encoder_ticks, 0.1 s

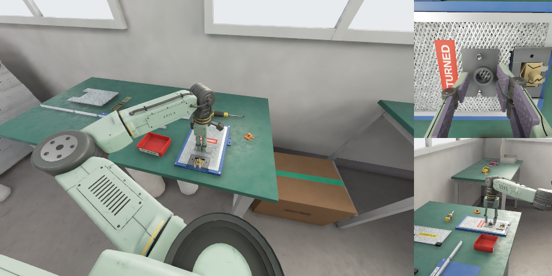R joints -77 99 85 117 -101 -90 -130, 634 130 45, 0 0 -100, -100 1 0, 41. Torso joints 561. Base. Head 13 47. Camera 234 18 531, 67 16 -73, 23 -97 0
1169,3178,3010,3385,901,1019,567,41,561,0,0,2048,2199,2581

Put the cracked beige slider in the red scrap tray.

1150,3190,2979,3400,875,1001,564,29,561,0,0,2048,2199,2581
